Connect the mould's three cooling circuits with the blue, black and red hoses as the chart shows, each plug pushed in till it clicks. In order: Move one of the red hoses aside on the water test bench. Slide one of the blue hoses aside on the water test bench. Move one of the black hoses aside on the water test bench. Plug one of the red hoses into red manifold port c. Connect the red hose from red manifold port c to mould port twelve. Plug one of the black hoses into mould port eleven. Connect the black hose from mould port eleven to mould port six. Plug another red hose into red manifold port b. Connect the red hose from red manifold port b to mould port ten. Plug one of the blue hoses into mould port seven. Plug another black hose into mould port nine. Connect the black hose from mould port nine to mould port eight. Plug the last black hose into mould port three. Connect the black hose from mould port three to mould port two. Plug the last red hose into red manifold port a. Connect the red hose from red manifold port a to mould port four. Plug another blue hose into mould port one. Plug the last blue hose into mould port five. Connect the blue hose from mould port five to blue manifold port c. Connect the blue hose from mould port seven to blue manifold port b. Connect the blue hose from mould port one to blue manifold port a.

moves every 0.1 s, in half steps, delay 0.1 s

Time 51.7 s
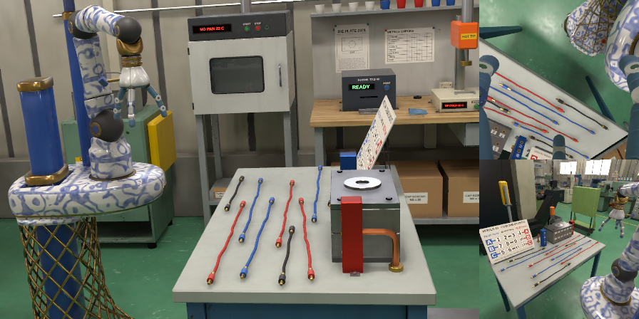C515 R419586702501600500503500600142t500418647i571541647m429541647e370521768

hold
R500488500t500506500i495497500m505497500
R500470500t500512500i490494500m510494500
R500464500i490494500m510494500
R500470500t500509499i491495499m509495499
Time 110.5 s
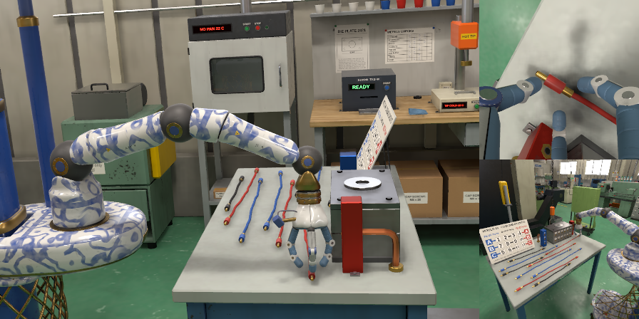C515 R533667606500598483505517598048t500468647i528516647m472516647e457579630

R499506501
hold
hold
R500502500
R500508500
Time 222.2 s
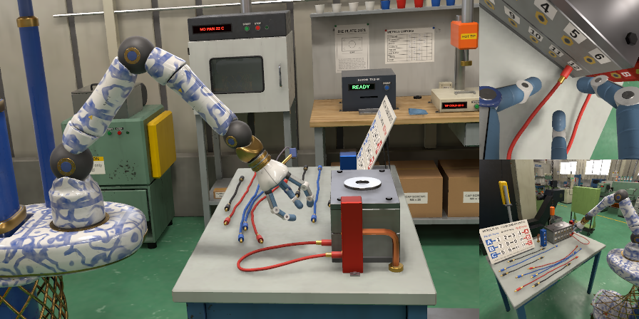C515 R529640640558581494508487401048t500468646i528516646m472516646e431537654

R493486501468458518500
R494486505470456517500
R494486505471456516500
R493484504471456516500
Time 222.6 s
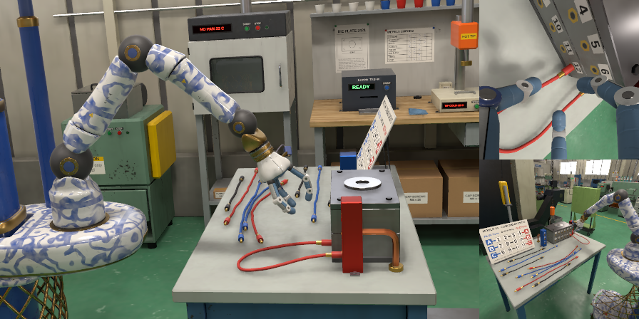C515 R527637641550586492542468415048t500468646i528516646m472516646e430537658

R494484505472454517500
R494486505475454517500
R496486504475454517500
R494484505477454519500e502500487
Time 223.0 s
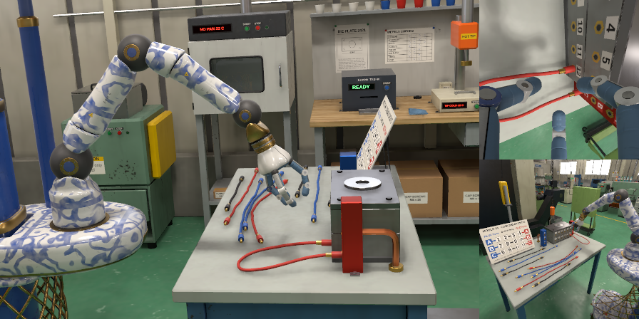C515 R526634642542590490572461443048t500468646i528516646m472516646e430537658

R494486508478452517500
R494486505478452517500
R494488508479452519500
R495492510482452519500
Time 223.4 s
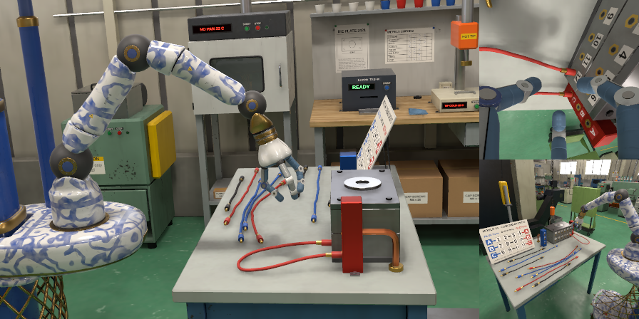C515 R524631644533594488592465480048t500468646i528516646m472516646e430537655

R497496514484452518500
R496498517484450518500
R495500515485450519500
R497500514486450521500
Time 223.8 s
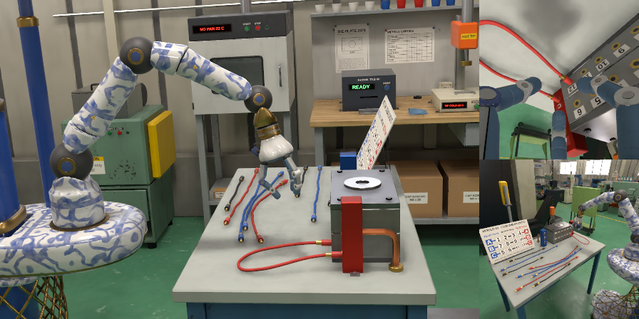C515 R523631647525596487596478520048t500468646i528516646m472516646e433539654

R496500517488450519500
R496500517488450519500
R495500515488448519500
R496500517491448519500
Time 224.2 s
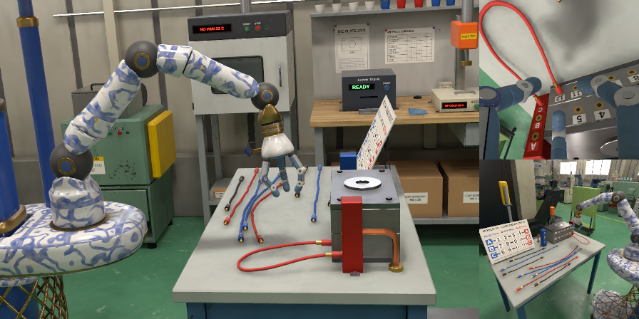C515 R522631650516598486582495557048t500468646i528516646m472516646e436541654

R496500517492450521500
R495500515494450520500
R495500515494448520500
R495498515496450520500
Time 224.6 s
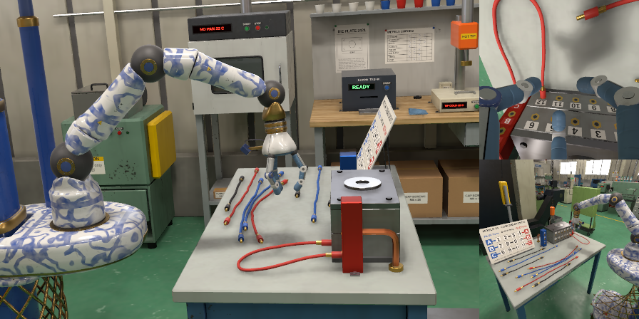C515 R520631654507599484554510584048t500468646i528516646m472516646e439544653

R496500517496452520500
R497500514498456518500
R495500515498462515500
R495500515498470513500
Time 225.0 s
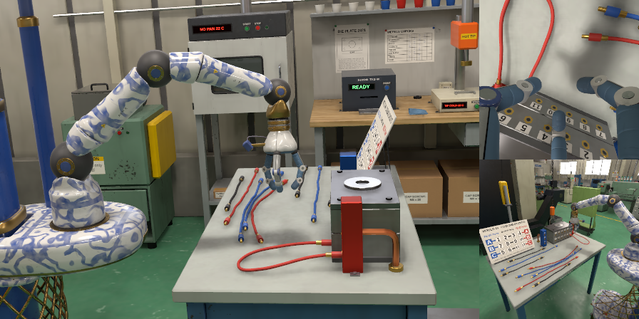C515 R519631657499599483521517596048t500468646i528516646m472516646e443548653

R493500522498482507500
R492500524
R492500515
hold
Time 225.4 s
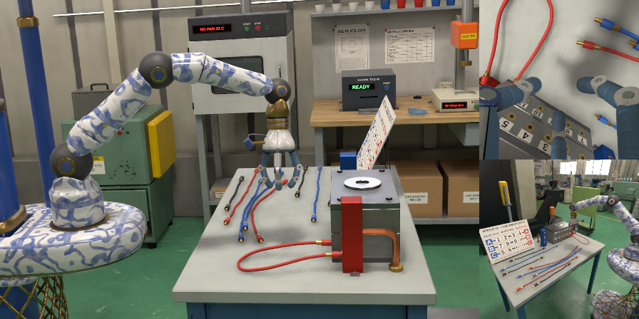C515 R518631661498598482513518598048t500468646i528516646m472516646e443548655

hold
hold
B500502500
B501507500
R501498501 B503514500
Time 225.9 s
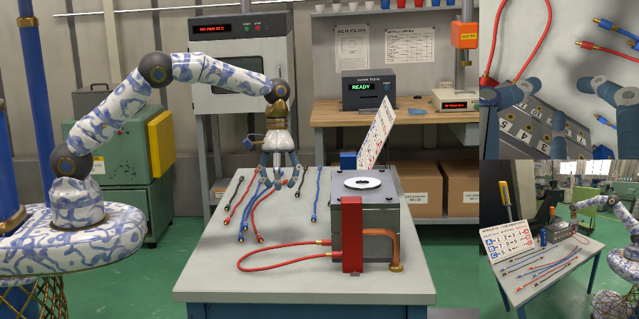C515 R518631662498598482513518598048t500468646i528516646m472516646e443548656

B505522500
B506529500
B507536501
B508542501
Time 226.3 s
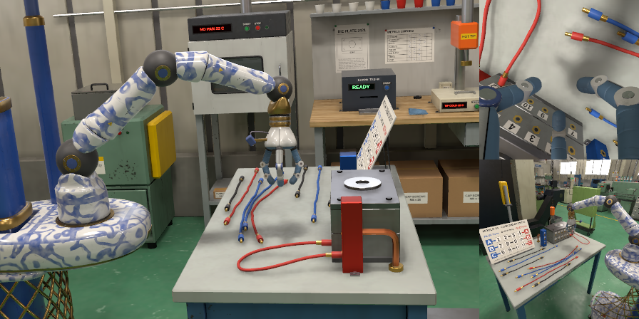C515 R521631672498598482513518598048t500468646i528516646m472516646e446548668

B509547500
B510551500
B511555500
B511559501
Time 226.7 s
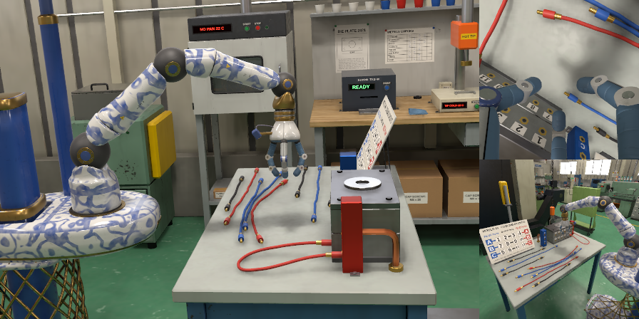C515 R525631693498598482513518598048t500468646i528516646m472516646e451548690

B511560501
B512560500
B512560500
B511558501
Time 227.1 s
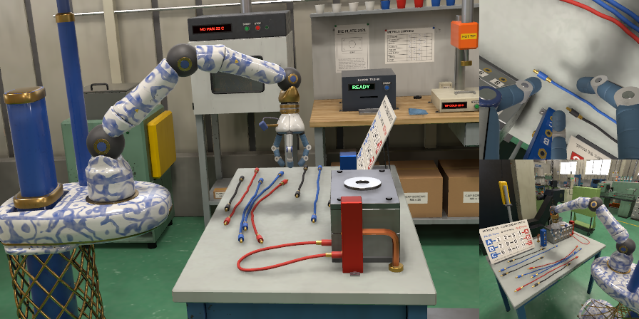C515 R531631720498598482513518598048t500468646i528516646m472516646e457548717

B511556501
B510552500
B509548500
B509543500
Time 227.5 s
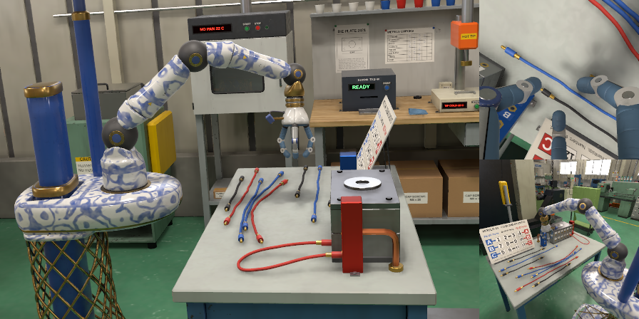C515 R537631744498598482513518598048t500468646i528516646m472516646e462548740

B508537500
B506530501
B504523501
B503516500
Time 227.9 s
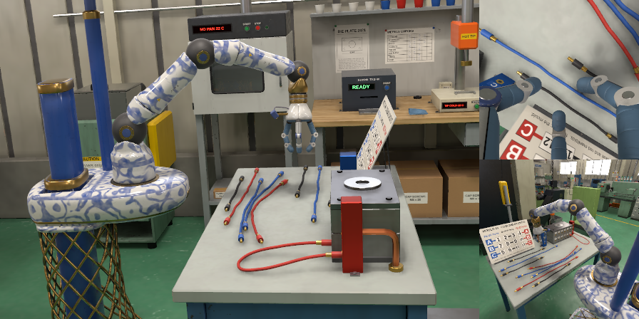C515 R540631759498598482512518598048t500468646i528516646m472516646e465548753

B502508500
hold
hold
hold
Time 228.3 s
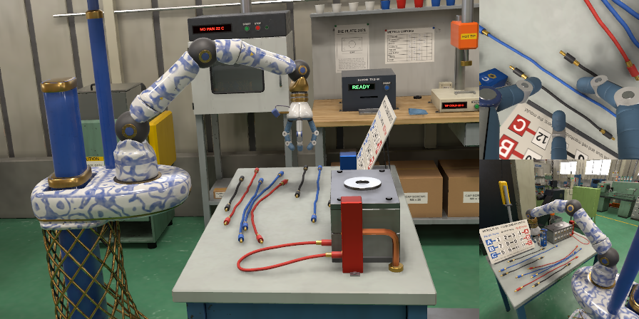C515 R541631762498598482512518598048t500468646i528516646m472516646e466548755

hold
hold
R500502500
R499516501
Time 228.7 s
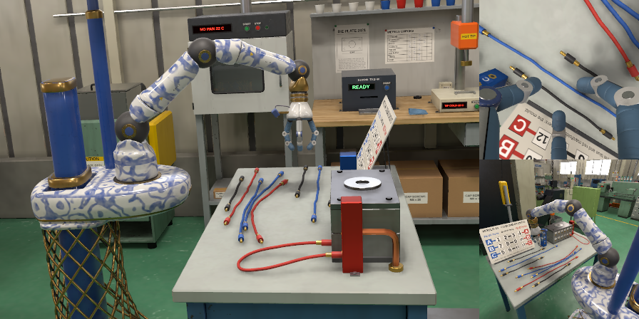C515 R541631762498598482512518598048t500468646i528516646m472516646e466548755

R499534501
R500550503
R500562506
R498570507
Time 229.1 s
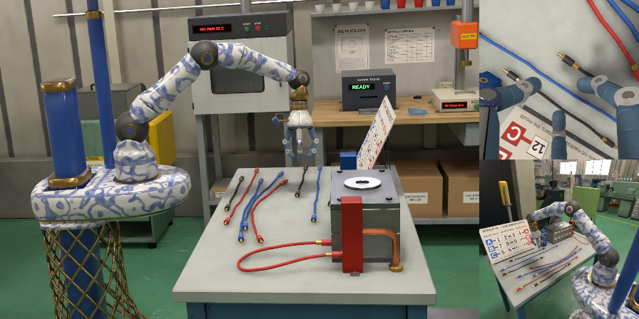C515 R541641763498598482512518598048t500468646i528516646m472516646e468551756

R497576506
R498566504
R498552504501502499500
R497540503
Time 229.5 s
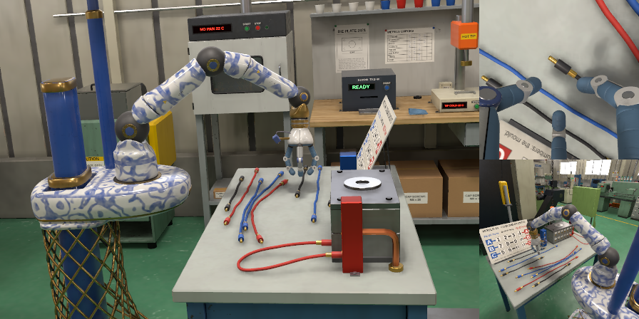C515 R540656764497598483513518598048t500468646i528516646m472516646e472557757

R499526501
R500512500
R500502500
hold
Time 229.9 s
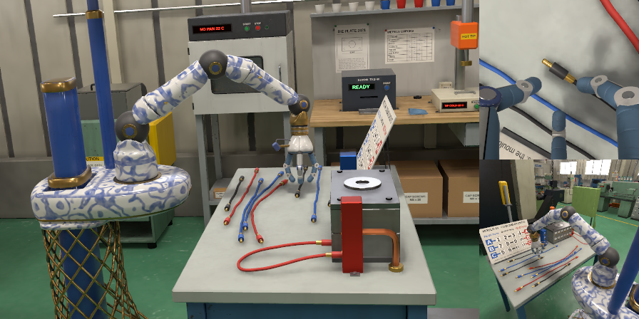C515 R540660764498598483513517598048t500468646i528516646m472516646e473558757

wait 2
R493512498500502500500
R487524498500504500500
R486532497500506500500
R489532497
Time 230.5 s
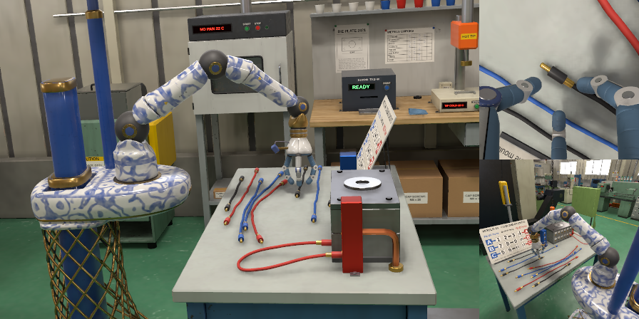C515 R539663764497598483515517597048t500468646i528516646m472516646e474559757

R494526500500502500500
R499516501
R500508500
hold
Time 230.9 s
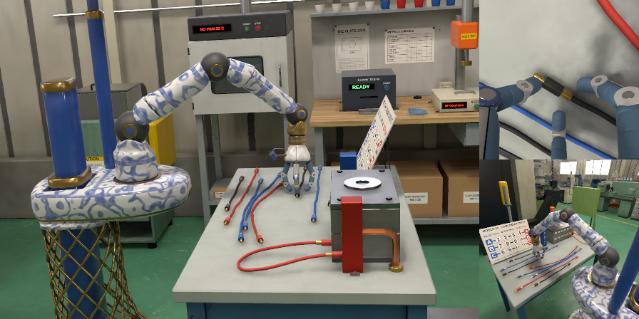C515 R537668764497598483517518597048t500468646i528516646m472516646e475560757

hold
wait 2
R499500501
R497506500
R497510500
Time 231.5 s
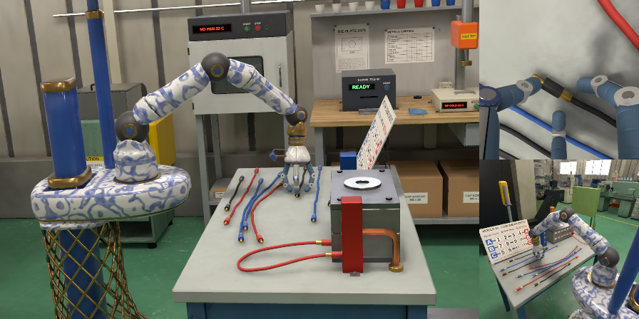C515 R537669764497598483517517597048t500468646i528516646m472516646e475560757

R499510499
R499508499
hold
R499506501
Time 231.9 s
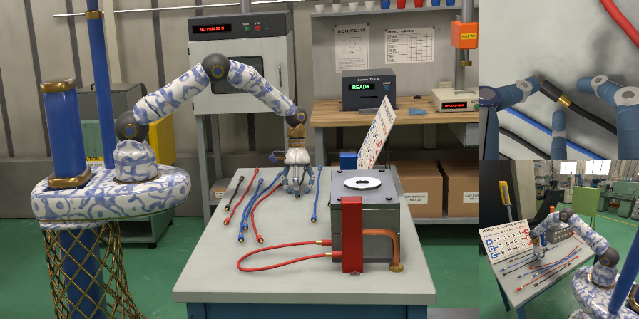C515 R537670764497598483517518597048t500467646i528516646m472516646e475561757

hold
R500508500
Rt500502501
Ri500500501m500501501
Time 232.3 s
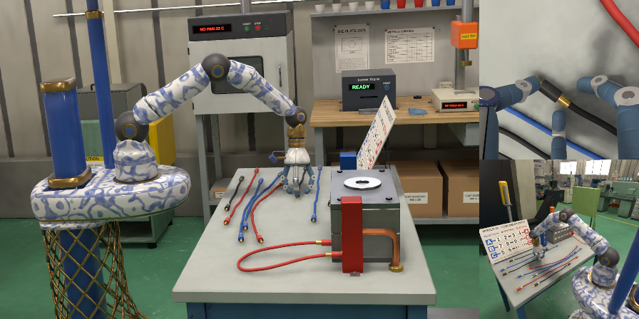C515 R537670764497598482517518597048t500467647i528516646m473515646e475561758

Rt500503500
hold
hold
Rt500503500m499502501
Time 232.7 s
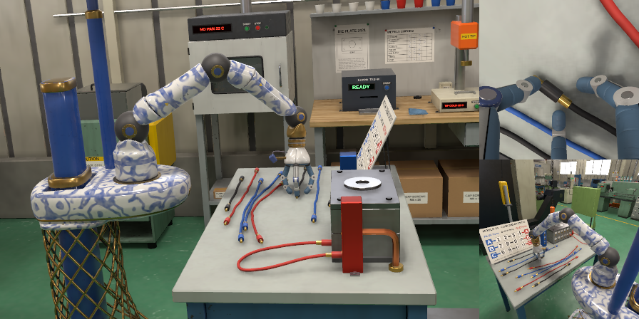C515 R537670764497598483517518597048t500467647i528516646m473515646e475561758

Rt500502499i498499500m502500500
R499508501499500501500i493496500m507496500
R499506501496500501500t500501499i490494500m510494500
R499506501494500503500i490494500m510494500
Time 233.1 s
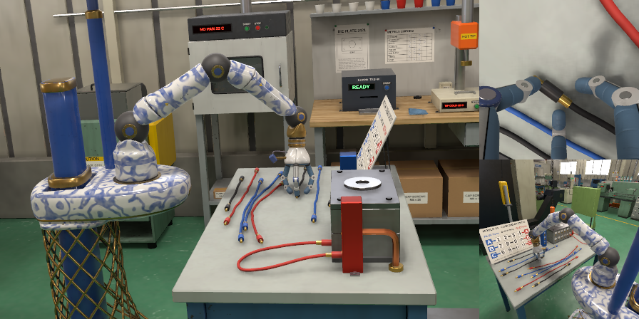C515 R537670764497598481517519597040t500468646i523513646m477512646e475561758

R499506499494500503500t500499500i490494500m510495500
R500506500493500501500i490494500m510495500
R500504500493500501500t500504500i497499499m503499499
R500504500494500503500t500509498i495498496m505497496
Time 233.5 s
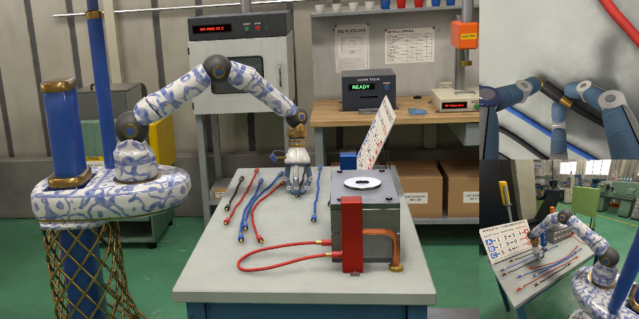C515 R537670764496597476517524596025t500467646i513507647m487507647e476562761

R499504499494500503500t500511497i493497494m507497494
R500502500493500501500
R500502500493500501500t500509498m507496497
R500500500490500501500i494495497
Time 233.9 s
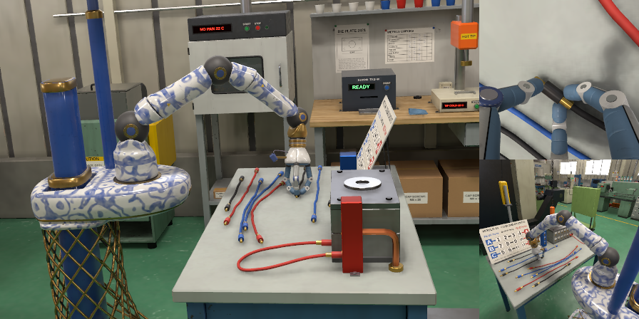C515 R537671764494596472517529594023t500471646i512508644m488508644e476564763

R500498503486500502500
R500498506477500505500
R501496504472500504500
R503496506469500504500
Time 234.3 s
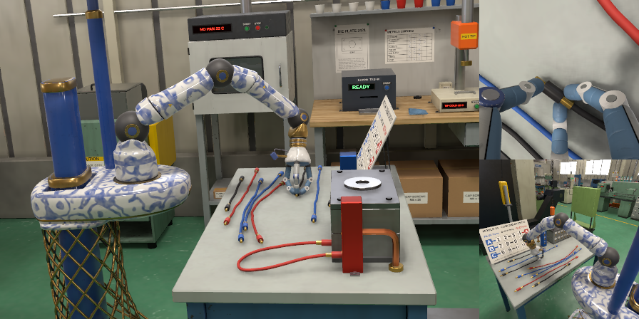C515 R537670764492590457516543589023t500471646i513508645m488508645e477569771

R503498506466500507500
R501500507464500506500
R501500507464500506500
R500500506464500506500t500502499i493498497
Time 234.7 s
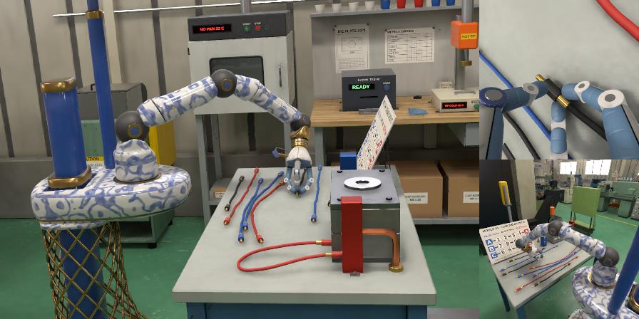C515 R537669765488576436513565575016t500477645i512505644m489505644e479580781

R501502504464500506500i492499497m507498497
R503500506464498506500
R501500507464498506500t500501500i494499497m506498497
R501498504469500504500
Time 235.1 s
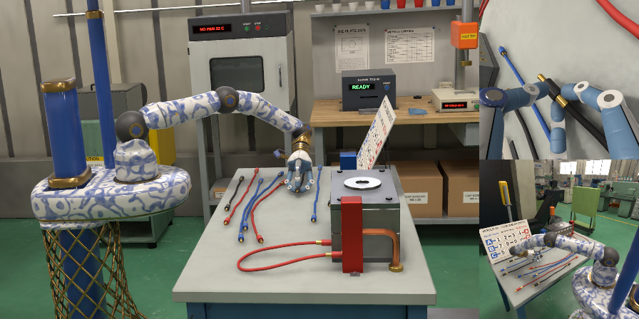C515 R537669766485556419510583555015t500478644i512505644m488505644e479597789

R500498503474500505500t500501500
R499500501481500503500
R500500500489500502500
hold
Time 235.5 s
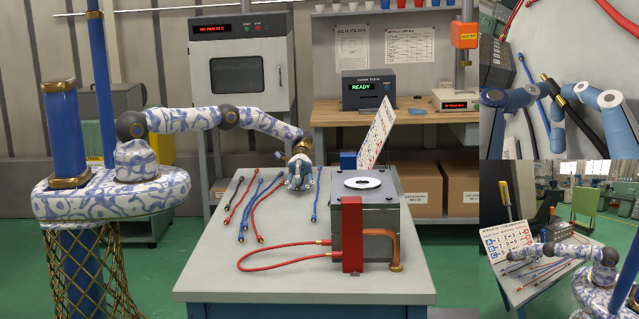C515 R537668766484544412508590543014t500479644i512504644m488504644e478610791

hold
hold
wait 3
R500498500
hold
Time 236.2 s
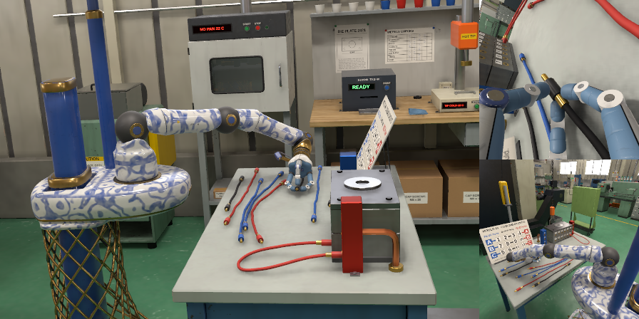C515 R537668766483544411508590543014t500479644i512504644m488504644e478611791

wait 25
R500498500t500502499i492498496m508497496
R500494500t500508496i484493491m516493490
R500492500t500511495i481491488m519491487
R500490500m519492487
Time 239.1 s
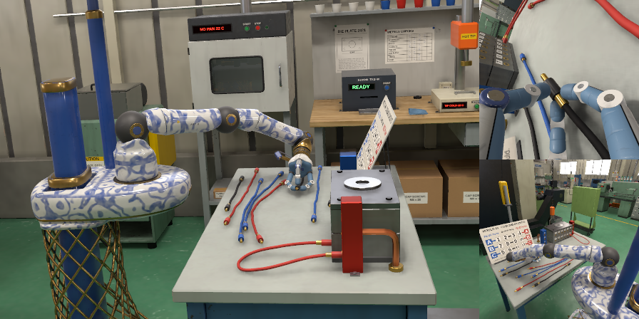C515 R537667766483544412508590543011t500482642i511503643m489503644e478610791

R500486500
R499480499i481494488m519493488
R499474499501498499500
R499468499503494500500
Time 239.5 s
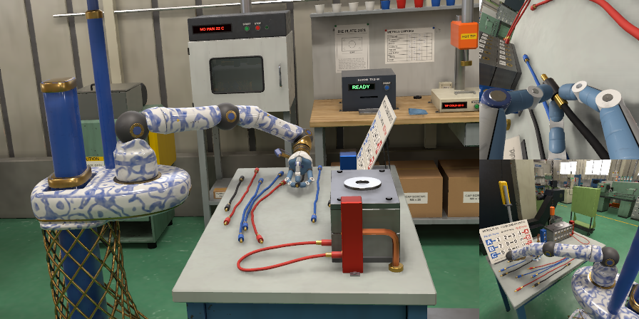C515 R537664766484544411508590543010t500483642i511502643m489502643e478604792

R495456494506492500500
R491444487507488499500
R487432477508486500500m520494488
R482422468508484500500
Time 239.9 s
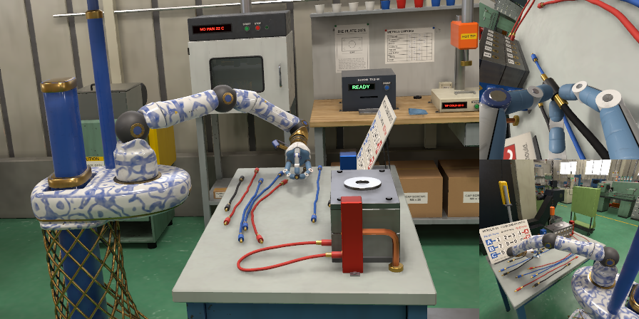C515 R536654764491547412505588547010t500483642i511503643m489503643e475582792

R478412461511482500500
R476406457511480500500
R475402455511478500500t500506497i480494488
R476404457513478502500
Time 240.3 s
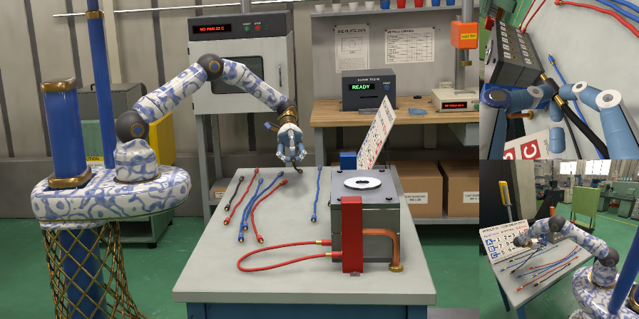C515 R532635755504554416497584554010t500484642i511503643m489503643e463554784

R476406454513480502500m520494487
R475410447511480503500
R472430431511478503500i480494487
R470454414511476503500
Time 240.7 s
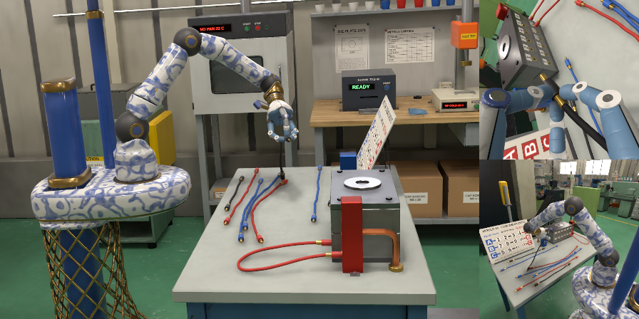C515 R527615744518562423486579560010t500484642i511503643m489503643e446534771

R472478404511476503500
R472494398510478505500
R472500395510480505500m521494487
R470500397508480503500t500505498
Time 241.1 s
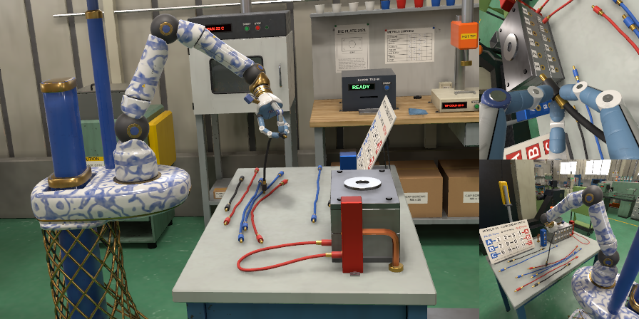C515 R521611723529568432473574562009t500484642i510503643m489503643e433526759

R470502397506478503500
R470502397506478503500i479494487
R472502398504478502500
R472502398504478502500
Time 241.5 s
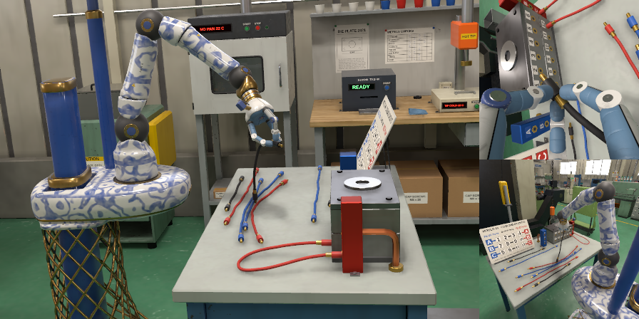C515 R516612700538571441461570560010t500484642i510503643m489503644e424523752

R472502398503478500500
R473502400501480501500m521494486
R477502413500482500500i479494486
R482500427499484499500
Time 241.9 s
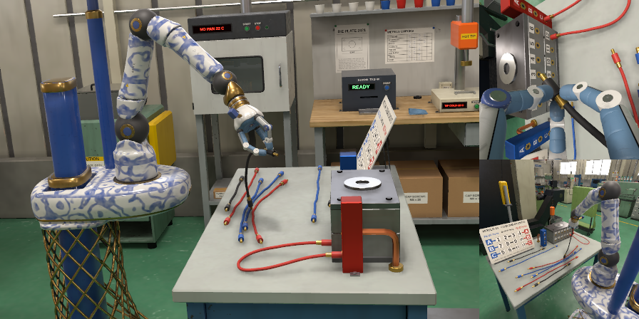C515 R510613678546572448451569554010t500484642i510504643m489503644e423523746

R483500434499486499500
R483502437500488500500m522494486
R483502437500488500500
R483502440499488499500
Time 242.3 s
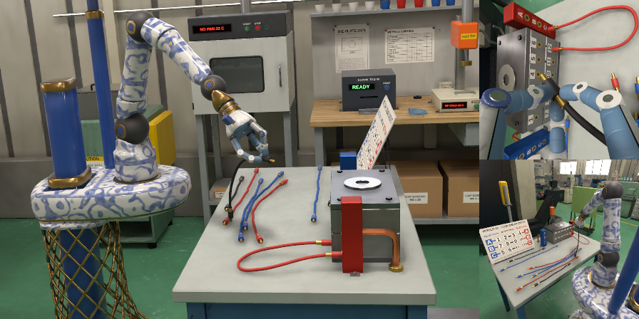C515 R507613664552572453447570548009t500484642i510504643m489503644e420524735

R481502436499486496500
R480504428497486494500t500504498
R479502418496486493500m522495486
R491502413496482493500
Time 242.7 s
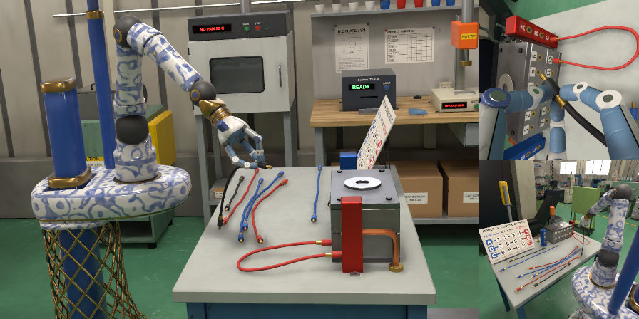C515 R503614649558569457444572541009t500484642i510504643m489503644e410529716

R503502402493480490500
R523502398493480487500
R544502406493480487500t500504499i478495486
R546506438495482488500
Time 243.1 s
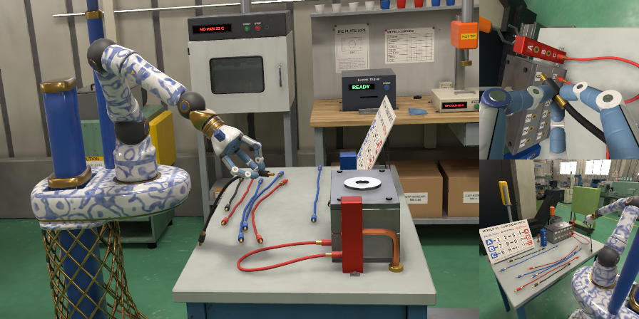C515 R506613628568563463445578530009t500484642i510504643m489504644e396552688

R541512473495484488500e476624424
R544514500493484490500e486638434
R539514513495484488500e487660441
R529520541496486487500m523494485e484612468
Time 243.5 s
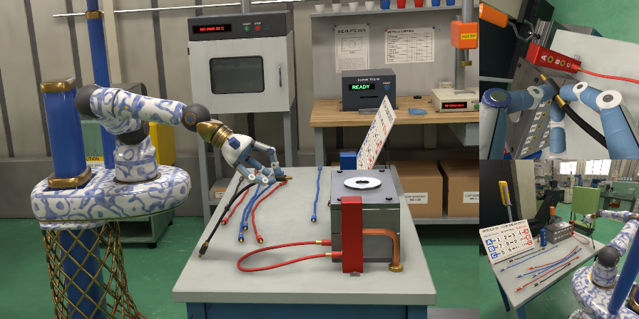C515 R515615624577557471447582520009t500484642i510504643m489504644e392583672

R525526577496484487500e481552491
R527534597496482487500e482526498
R529550588496480487500i478494485e492524497
R526572561498480489500
